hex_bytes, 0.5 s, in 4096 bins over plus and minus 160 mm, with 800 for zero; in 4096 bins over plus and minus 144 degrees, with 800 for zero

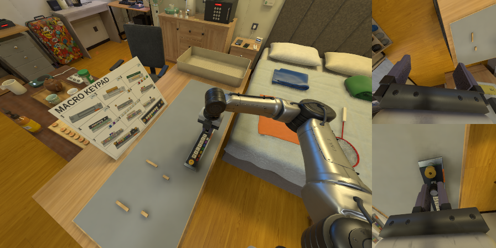R 105 489 328, 0 100 0, 88 0 -47, 18. L -449 233 -108, 0 100 0, 87 0 50, 94. Base. Head -30 54. Camera 570, 0 81 58, 100 0 0

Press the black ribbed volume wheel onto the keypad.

8017FF8978067FC800FFF800800800800800800000800800800800800
